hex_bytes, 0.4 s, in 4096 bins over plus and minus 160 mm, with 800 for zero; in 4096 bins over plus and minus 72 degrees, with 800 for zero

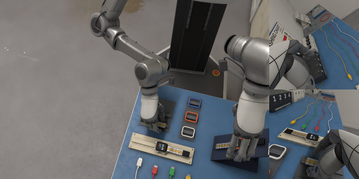R 90 1134 462, 38 91 -15, -34 -1 -94, 18, tips 15 27 134, 16 75 136, 7 47 80, -11 43 71. L 254 784 292, 0 100 0, 17 0 99, 104, tips 9 10 133, 25 -112 135, 6 -113 135, -11 -113 131. Camera 1155, -1 88 48, 100 1 0

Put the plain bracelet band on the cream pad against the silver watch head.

800800800800800800EFB811854801809797802800800800800800800800800800800800800000800800800800800800800800800800800800
